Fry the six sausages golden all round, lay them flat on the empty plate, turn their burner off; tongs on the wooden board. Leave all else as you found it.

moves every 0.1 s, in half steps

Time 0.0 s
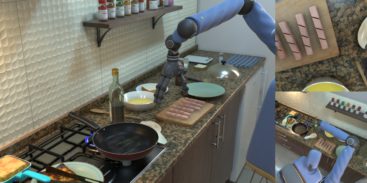C521 R538653626500600500418500442153t500408677i515590678m485590678e633549682

R500498498t500501500i500499500m500499500
R502494500500498500500t500509500i500491500m500491500
R504490501500492502500t500512500i500488500m500488500
R505482505501484504500t500511500i500489500m500489500
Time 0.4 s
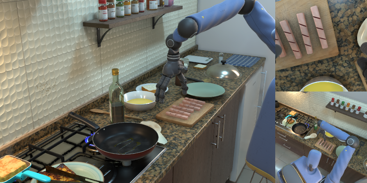C521 R538651626499600500421499439140t500418677i515580679m485580679e633549682

R507472509501476506500t500509499i500490499m500490499
R509466509501470508500t500507499i500489499m500489499
R509462511501466508500t500506500i500489500m500489500
R509462511501466508500t500506500i500488500m500488500
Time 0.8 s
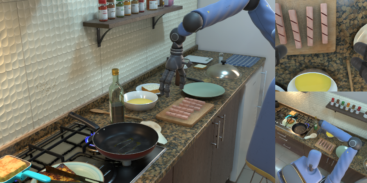C521 R540644629493600500437496422119t500427677i515568678m485568678e640544684

R509462511501466508500t500507500i500488500m500488500e541476508
R509462511501466508500t500508500i500488500m500488500
R509460511503466508500t500508500i500489500m500489500
R509462511501466508500t500509500i500495500m500495500
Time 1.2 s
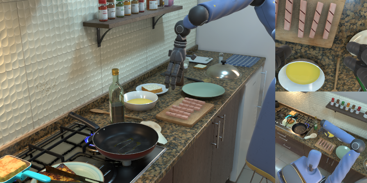C521 R541636632487599499460494409096t500436677i515554678m485554678e649539685

R509462511501466508500t500509500i500495500m500495500
R506462513501466508500t500509500
R507462511501466508500t500498500i500499500m500499500
R507462511501466508500t500505500i500492500m500492500e539486511
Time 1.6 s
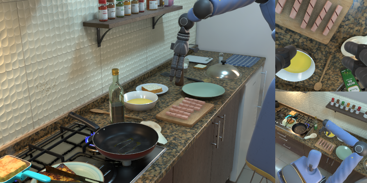C521 R542629635483598495482492402086t500443677i515551678m485551678e658536689

R509462511501466508500t500502500i500499500m500499500e541484510
R509462511501466508500t500505500e539488513
R509464511501466508500t500503500i500501500m500501500
R506462513501466508500i500502500m500502500
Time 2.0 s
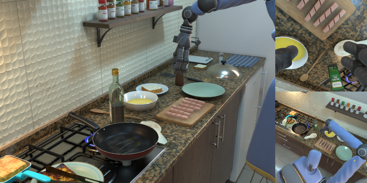C521 R544621638478597490512493401080t500447677i515549678m485549678e666533691

R507462511501466508500t500502500
R507462511503466508500
R507462509503466508500
R505462511501466508500
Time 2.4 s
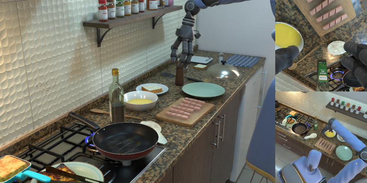C521 R546612641475596486537496407080t500448677i515550678m485550678e674531693

R507464511501466508500
R507464511501466508500
R507464511501468506500e526494504
R503472506501474506500e518494499
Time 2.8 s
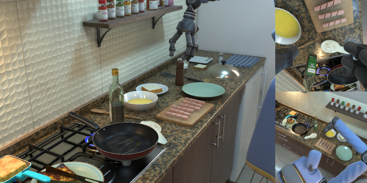C521 R547606644474594480557499418080t500448677i515550678m485550678e680530695

R502480502501482504500
R500490502500492502500
R500494500
R500498498500500500500
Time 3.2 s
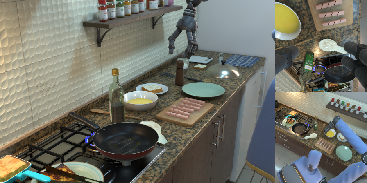C521 R548603645474594478564500423080t500448677i515550678m485550678e682530695

hold
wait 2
R499498496
R499498494
hold
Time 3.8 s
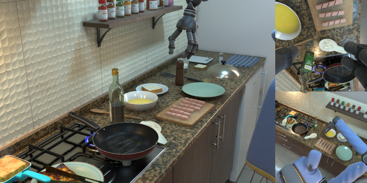C521 R547603644474594478564500423080t500448677i515550678m485550678e682529695

R499498494
hold
hold
R505500505500504498500t500505500i500495500m500495500
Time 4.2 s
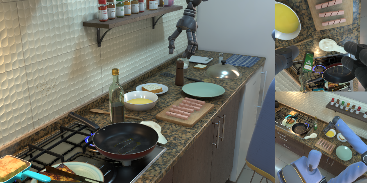C521 R548603644474594478563500423080t500448677i515550678m485550678e682529694

R512502516500512498500
R522504533500522498500t500503500i500498500m500498500
R532504547499530496500t500511498i500491499m500491499
R535504551499534494500t500501500i500499500m500499500
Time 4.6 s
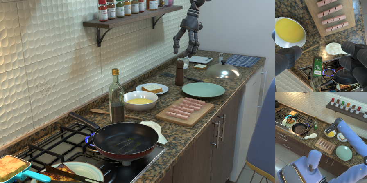C521 R553604653472594482548498413065t500456676i515544678m485544678e687530698

R537506556499536494500e535500513
R535506553501538494500
R537506554501538492500
R537506556501536492500
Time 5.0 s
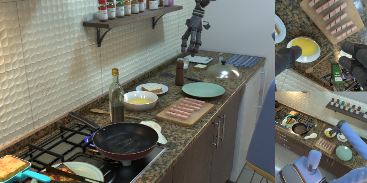C521 R561606666473596489522495403069t500453677i515545678m485545678e694530701

R536506558499536494500
R537506554499536494500e529500508
R537506556501538492500
R535504553501538492500
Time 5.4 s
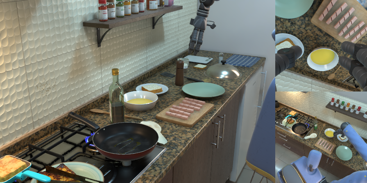C521 R569608679475597496494494400070t500453677i515545678m485545678e701531703

R535506553501536494500
R537506556501536494500
R537506556499536492500e520500503
R535506555499538492500e516498500
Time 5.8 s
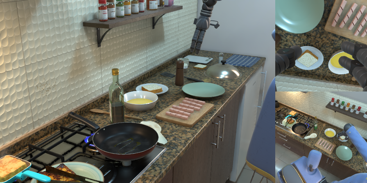C521 R577609690478598500470493405070t500453677i515545678m485545678e706531705

R535506555501538494500e516500502
R537506556501536494500
R537506556501536492500
R535506555501536492500
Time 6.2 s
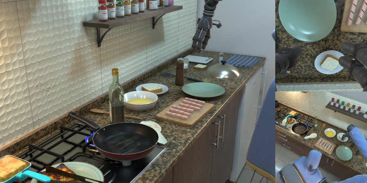C521 R586612705484599505442495419070t500453677i515545678m485545678e710532707

R535506553501536494500e512490488
R537506556501538494500e516482474
R537504556501538494500e509488481
R533504555499536494500e502500498
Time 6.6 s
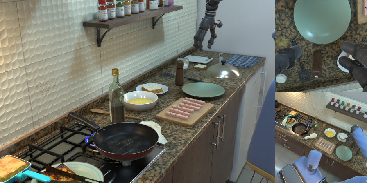C521 R594613718490599508421497439070t500453677i515545678m485545678e713530704

R531506551499532494500e499502504
R523504538501524494500e498498498
R515500522503516496500e497492490
Re497494492
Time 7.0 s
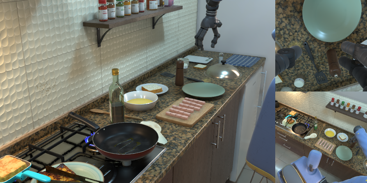C521 R599614726495599509412500452070t500453677i515545678m485545678e714529703

R502498498
hold
hold
hold
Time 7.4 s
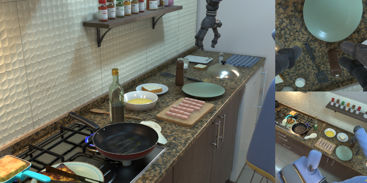C521 R599614726495599509412500452070t500453677i515545678m485545678e714529702

B499504502
B496510506
B493518511
B490525516
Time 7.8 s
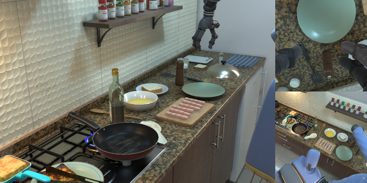C521 R592614719494599509413500450070t500453677i515545678m485545678e709529699

B488531519
B485538523
B483544527
B481549530
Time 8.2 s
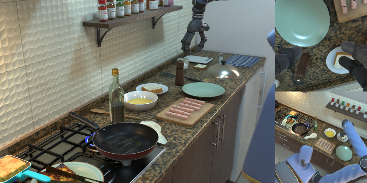C521 R572614696494599509417500444070t500453677i515545678m485545678e691529686

B478554534
B476557536
B475561538
B474563539
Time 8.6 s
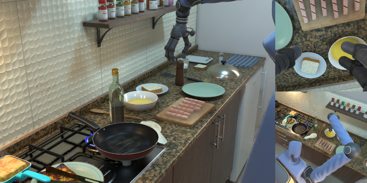C521 R545614660493599508424500435070t500453677i515545678m485545678e666529664

B473565541
B473566541
B473566541
B473565540
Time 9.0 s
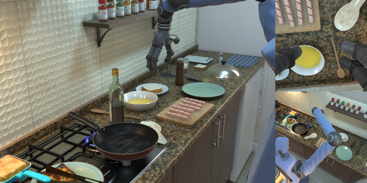C521 R520614616492599507433500426070t500453677i515545678m485545678e640529635

B474563539
B475562538
B477558536
B478554534
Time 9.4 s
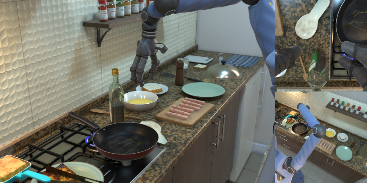C521 R502614574492599506442500419070t500453677i515545678m485545678e619529606

B480549531
B482544527
B485539524
B488532520
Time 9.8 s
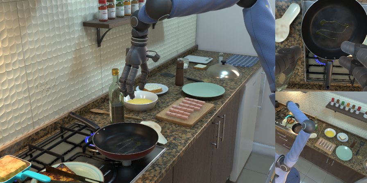C521 R493614543491599506448500414070t500453677i515545678m485545678e605529583

B490525516
B493518511
B496511506
hold
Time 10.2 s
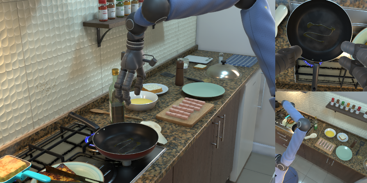C521 R490614532491599506451500413070t500453677i515545678m485545678e600529573

hold
R491504505502500502500t500502500i500498500m500498500
R476512511t500510500i500490500m500490500
R457524522503502505500t500504500i500497500m500497500
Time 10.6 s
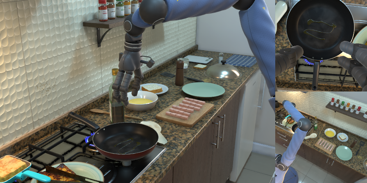C521 R488616534490599506451500413065t500456677i515543678m485543678e599530573

R438536536505502509500t500513498i500490499m500490499
R429542547507502511500t500505500i500495500m500495500e462524515
R429544549507502511500t500509498i500493499m500493499e460524513
R427544548507502511500t500500501i500498500m500498500e458528514
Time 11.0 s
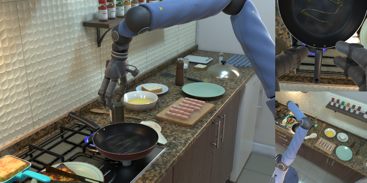C521 R471626545484598510449500414045t500466676i515534678m485534678e590534575

R424544550506502513500e455532516
R425544548508500513500t500497501e457534516
R426544550508500513500e456534514
R427546548506502513500e456536514
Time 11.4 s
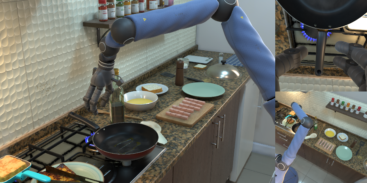C521 R454636557476596515448500415048t500464677i515534678m485534678e580541577

R431546545507502511500e450548527
R446548537505502509500e452558540
R462552527503500506500e463552535
R476552515e475538523
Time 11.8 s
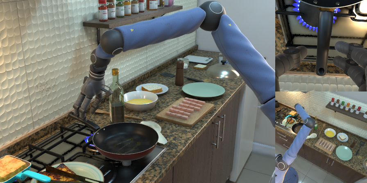C521 R443648565472594517447500415048t500464677i515534678m485534678e571551583

R487546504501500504500
R496534499
R498522500
hold
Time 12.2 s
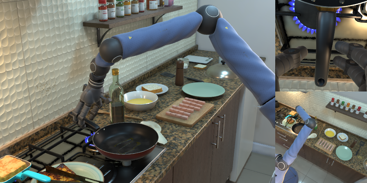C521 R442655565471594518447500415048t500464677i515534678m485534678e568555585

R501500496
Rt500504500i500497500m500497500
Rt500505500i500496500m500496500
Rt500505500
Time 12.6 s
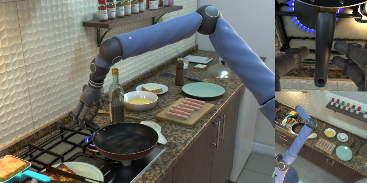C521 R442655565471594518447500415042t500468677i515531678m485531678e568555585

Rt500505500i500496501m500496501
Rt500505500i500496501m500496501
Rt500505500i500496500m500496500
Rt500505500i500494500m500494500
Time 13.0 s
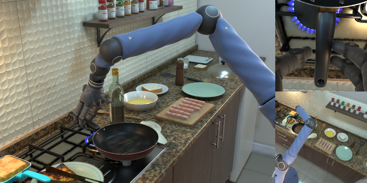C521 R441655565471594518447500415032t500473677i515527678m485527678e568555585

Rt500505500i500494500m500494500
Rt500505500
Rt500505500i500494500m500494500
Rt500505498i500496498m500496498
Rt500514494i500488496m500488496
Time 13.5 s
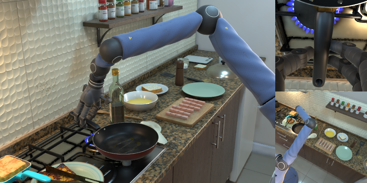C521 R442655565471594518447500415024t500477677i515523679m485523679e568555585

Rt500524489i500481492m500481492
Rt500526488i500479492m500479492
Rt500526488i500479492
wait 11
R501494496
hold
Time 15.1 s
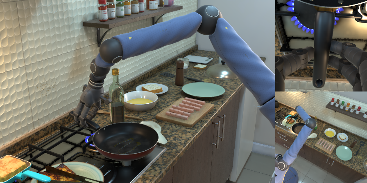C521 R441655565471594518447500415021t500478676i515522678m485522678e568555585

hold
hold
R495496495500498500500
R485496492500494500500
R469496488500486500500
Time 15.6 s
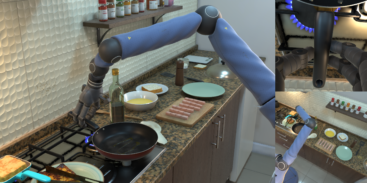C521 R440655564470594517449500414021t500478676i515522678m485522678e567555585

R458496484500480500500
R452496481500478500500
R450494481502478500500e463524489
R450494481502478500500e458534494
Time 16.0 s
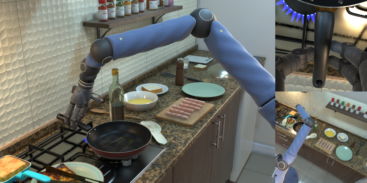C521 R429655561468594513464500407021t500478676i515522678m485522678e561558582

R450496483500478500500
R448494483500476502500
R450494481500476502500
R450494479500478500500
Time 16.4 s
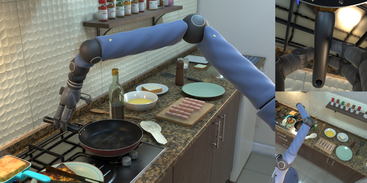C521 R419655558467594508478500402021t500478676i515522678m485522678e554563578

R450496481500478500500
R448496481500478502500
R450492483502476502500
R450492481502476500500
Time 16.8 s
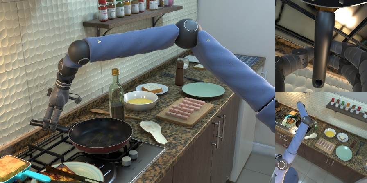C521 R406655554466594501497500400021t500478676i515522678m485522678e546567572

R450494479500478500500
R450494481500478502500
R454494484502478502500
R467494487502484502500e463530475
